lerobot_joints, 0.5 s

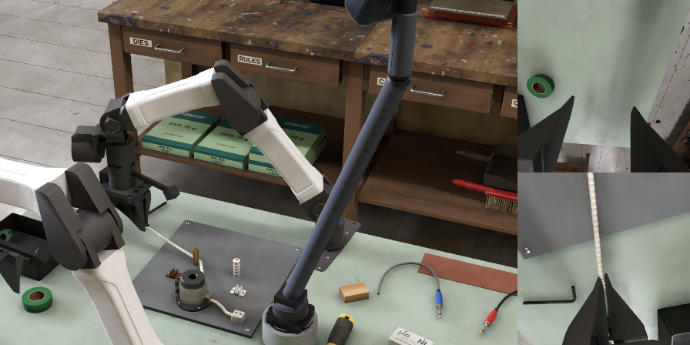R joints 26 37 73 70 89 24, 401 -106 847, 0 3 -100, -4 100 3, 4. L joints 1 22 74 81 90 2, 399 292 937, 5 0 -100, -1 100 -1, 75. Camera -495 1006 1822, 42 -75 -51, -87 -49 0
{"right_j1.pos": 26.4, "right_j2.pos": 36.6, "right_j3.pos": 73.0, "right_j4.pos": 69.6, "right_j5.pos": 88.6, "right_j6.pos": 23.9, "right_grip.pos": 6, "left_j1.pos": 1.0, "left_j2.pos": 22.2, "left_j3.pos": 73.9, "left_j4.pos": 80.8, "left_j5.pos": 89.8, "left_j6.pos": 1.8, "left_grip.pos": 100}

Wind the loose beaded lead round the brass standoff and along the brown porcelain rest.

{"right_j1.pos": 40.9, "right_j2.pos": 44.8, "right_j3.pos": 54.3, "right_j4.pos": 80.5, "right_j5.pos": 89.8, "right_j6.pos": -0.5, "right_grip.pos": 0, "left_j1.pos": 1.0, "left_j2.pos": 22.2, "left_j3.pos": 73.9, "left_j4.pos": 80.8, "left_j5.pos": 89.8, "left_j6.pos": 1.8, "left_grip.pos": 100}
